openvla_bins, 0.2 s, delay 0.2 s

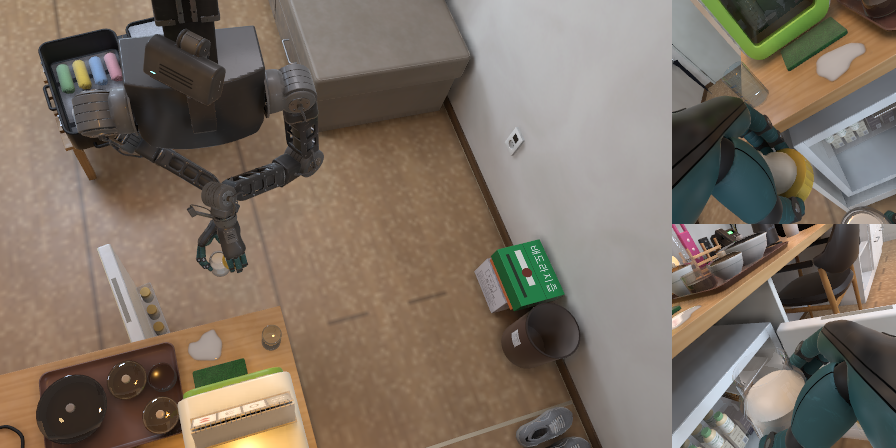R -373 124 1811, 30 91 28, -88 38 -29, 51, tips 14 13 124, 21 79 125, 4 81 125, -12 76 122. L -315 97 1681, -12 41 91, -39 -86 33, 46, tips 15 -25 124, 21 -86 126, 4 -87 125, -12 -80 122. Base. Camera 2274, 13 -41 -90

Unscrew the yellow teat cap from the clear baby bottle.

124 134 101 129 121 115 97 128 128 128 128 128 128 128 128 128 128 128 128 151 138 111 123 147 168 83 128 128 128 128 128 128 128 128 128 128 128 128 128 128 128
